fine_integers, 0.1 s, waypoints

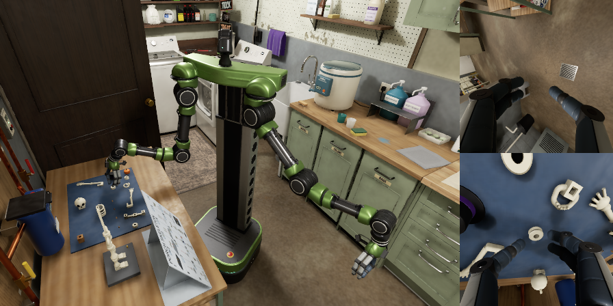R 459 -509 44, 38 14 -91, 1 99 16, 35, tips 0 -26 145, 12 26 147, -12 25 146. L 329 834 102, 60 -17 -78, -65 46 -60, 40, tips 0 29 146, 12 -28 147, -12 -28 147. Base. Camera 1125 692 1069, -71 -43 -55, -52 85 2
45872,-50885,4379,605,27431,2109,3455,0,-2622,14527,1151,2563,14655,-1152,2523,14629,32937,83411,10223,-12767,22506,-6456,3991,0,2911,14565,1152,-2810,14692,-1151,-2768,14671,0,0,0

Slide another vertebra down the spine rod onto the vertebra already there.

46580,-50677,2873,521,27489,2166,1928,0,-1522,14527,1151,1363,14655,-1152,1423,14629,32912,83364,10277,-12797,22611,-6321,4003,0,2841,14591,1151,-2847,14684,-1152,-2744,14699,-1,-3,-1
